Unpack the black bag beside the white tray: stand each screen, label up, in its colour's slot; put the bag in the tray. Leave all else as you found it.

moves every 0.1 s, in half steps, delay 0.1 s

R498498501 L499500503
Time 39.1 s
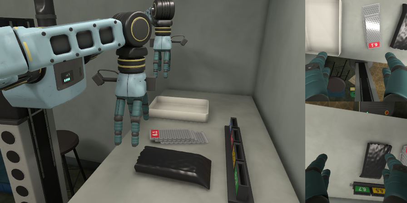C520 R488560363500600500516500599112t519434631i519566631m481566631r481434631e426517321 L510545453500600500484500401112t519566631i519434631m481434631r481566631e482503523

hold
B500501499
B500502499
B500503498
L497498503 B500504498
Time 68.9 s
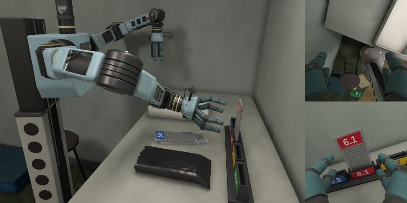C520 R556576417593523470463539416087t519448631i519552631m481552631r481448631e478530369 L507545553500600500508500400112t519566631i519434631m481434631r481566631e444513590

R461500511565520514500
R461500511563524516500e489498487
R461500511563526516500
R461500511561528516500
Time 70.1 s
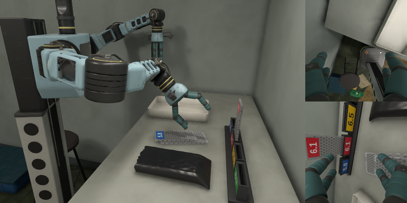C520 R536579422565574479427567513087t519448631i519552631m481552631r481448631e473531363 L507545553500600500508500400112t519566631i519434631m481434631r481566631e444513590

R463506511544548521500
R463506511542550521500e502500502
R461506509542552523500
R463506511538554523500
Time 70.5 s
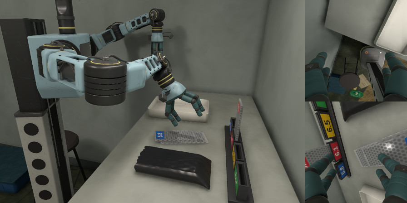C520 R530580424550585484429551549087t519448631i519552631m481552631r481448631e473532363 L507545553500600500508500400112t519566631i519434631m481434631r481566631e444513590

R462508509536556526500
R465510510532556526500
R464512508530556526500
R465512510528558526500
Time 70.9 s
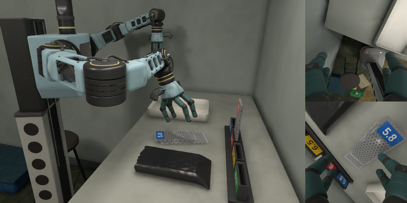C520 R524582426532594489444528578087t519448631i519552631m481552631r481448631e473533363 L507545553500600500508500400112t519566631i519434631m481434631r481566631e444513590

R464514508526560526500
R464516508522560529500
R466520508518558529500
R470524508516552527500
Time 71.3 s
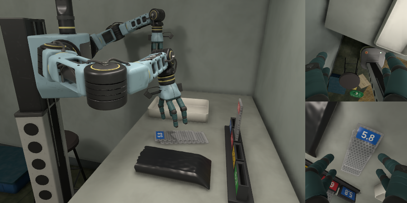C520 R518585428514599495472509596087t519448631i519552631m481552631r481448631e473535363 L507545553500600500508500400112t519566631i519434631m481434631r481566631e444513590

R476526506512546523500e502510504
R482524503507534518500e500506500
R488520503505522512500
R492512501
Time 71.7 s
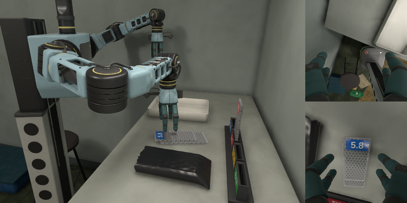C520 R513589429500600500497500600087t519448631i519552631m481552631r481448631e473537364 L507545553500600500508500400112t519566631i519434631m481434631r481566631e444513590

hold
hold
hold
R502510500500500498500t500499500i500502500m500501500r500498500
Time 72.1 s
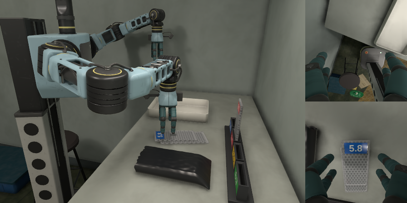C520 R513590429499600500499500600087t519448631i519552631m481552631r481448631e473537364 L507545553500600500508500400112t519566631i519434631m481434631r481566631e444513590

R508522497
R512536497i500501500r500499500
R512542497
R508542497
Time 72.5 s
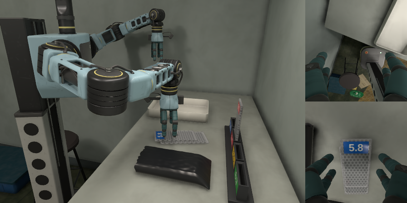C520 R515596429500600500499500600089t519447631i519553631m481552631r481447631e473539364 L507545553500600500508500400112t519566631i519434631m481434631r481566631e444513590

R504536500
R500528500500500498500
R498520500
hold
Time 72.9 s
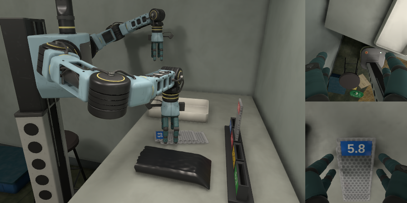C520 R516600429500600500499500600089t519447631i519553631m481552631r481447631e474541365 L507545553500600500508500400112t519566631i519434631m481434631r481566631e444513590

hold
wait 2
Rt500507500i500495500m500493500r500506500
Rt500513500i500488500m500487500r500512500
Rt500513500m500487500r500512500
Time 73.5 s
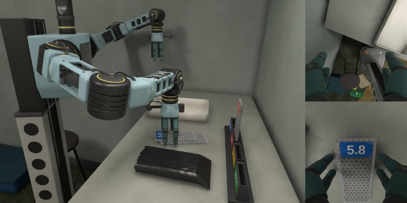C520 R516601429500600500499500600083t519451631i519550631m481549631r481450631e473541365 L507545553500600500508500400112t519566631i519434631m481434631r481566631e444513590

Rt500512500i500489500m500487500r500512500
Rt500502500i500498500m500496500r500502500
Rt500505500i500492500m500491500r500507500
Rt500506500i500490500m500489500r500509500
Ri500491500
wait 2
R498498500
R498494500
R498486500
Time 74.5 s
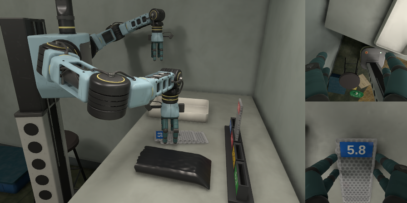C520 R516601429500600500499500600073t519456631i519545631m481545631r481456631e473541365 L507545553500600500508500400112t519566631i519434631m481434631r481566631e444513590

R498478498
R498468498
R498460500
R500460500
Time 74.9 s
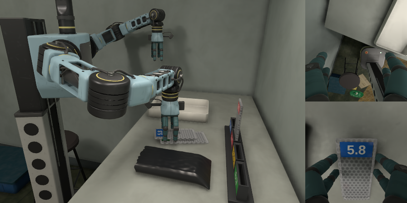C520 R515597429500600500499500600073t519456631i519545631m481545631r481456631e473539364 L507545553500600500508500400112t519566631i519434631m481434631r481566631e444513590

R500466500
R498480500
hold
R498496498
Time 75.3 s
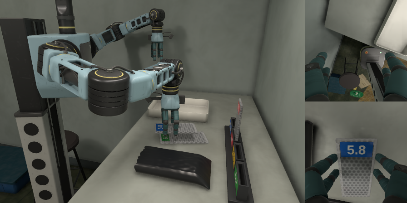C520 R516592429500600500499500600073t519456631i519545631m481545631r481456631e474538364 L507545553500600500508500400112t519566631i519434631m481434631r481566631e444513590

hold
hold
R500494500500496498500
R500490500498490494500
R504480502495476488500
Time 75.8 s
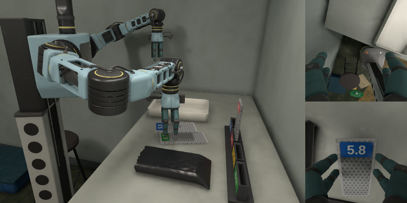C520 R516592429501600500497500600073t519456631i519545631m481545631r481456631e474538364 L507545553500600500508500400112t519566631i519434631m481434631r481566631e444513590

R508474503491464483500
R514468505488454477500
R520466507484446473500e508478505
R525464508482444473500
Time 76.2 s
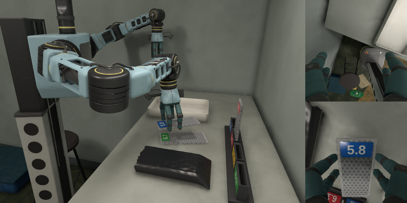C520 R518587429514599495474508596073t519456631i519545631m481545631r481456631e474536365 L507545553500600500508500400112t519566631i519434631m481434631r481566631e444513590

R527466508478442473500
R531468510476442474500
R533470510472442474500
R533472510470444474500
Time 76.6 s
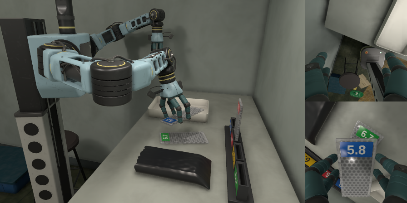C520 R525581431533594489444529577073t519456631i519545631m481545631r481456631e476533366 L507545553500600500508500400112t519566631i519434631m481434631r481566631e444513590

R535472510468446476500
R535474508466446476500
R537474510464448476500
R537478510460448477500
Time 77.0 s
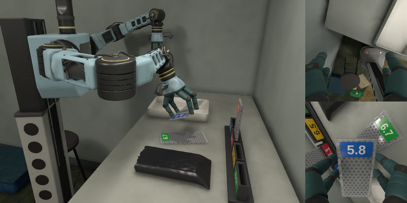C520 R531577432547587485430547553073t519456631i519545631m481545631r481456631e478531369 L507545553500600500508500400112t519566631i519434631m481434631r481566631e444513590

R537478510458450479500
R537480510456452479500
R539478507454454479500
R539478507453456481500
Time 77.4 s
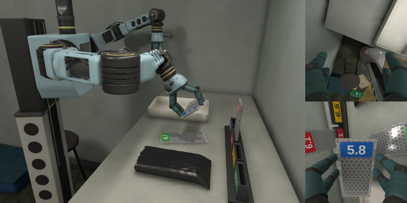C520 R538574434562576480426565518073t519456631i519545631m481545631r481456631e481528372 L507545553500600500508500400112t519566631i519434631m481434631r481566631e444513590

R539480507451458481500e513478519
R539482509449460481500
R539482509447462482500
R539482507445464484500
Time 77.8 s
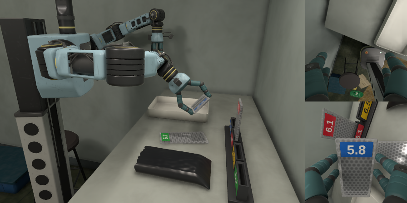C520 R545570435574562476433572481073t519456631i519545631m481545631r481456631e483525376 L507545553500600500508500400112t519566631i519434631m481434631r481566631e444513590

R541482507445466484500
R541482507443468484500
R541482507441470484500 L498498498
R540484505441472484500
